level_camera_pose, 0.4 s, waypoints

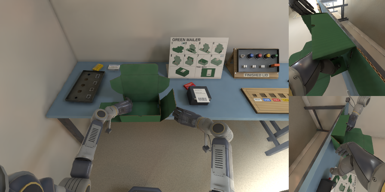R 216 625 400, 14 63 76, -98 1 17, 58, tips 15 11 125, 21 84 126, 4 83 126, -12 83 122, -28 86 109. L -114 666 516, -4 50 87, -100 -2 -4, 0, tips 16 -41 123, 21 -55 125, 4 -50 126, -13 -48 122, -28 -48 109. Base. Camera 1503, 0 75 66, 100 0 0
R554656350514563576402501517058t500500500i500500500m500500500r500500500l500500500 L471667379496550587400498496000t500500500i500500500m500500500r500500500l500500500 B500500500

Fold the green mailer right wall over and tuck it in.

R541651361504558581400500504058m500499500 L472669379498547588400500498000t504463479i498523489m500512493r502505497
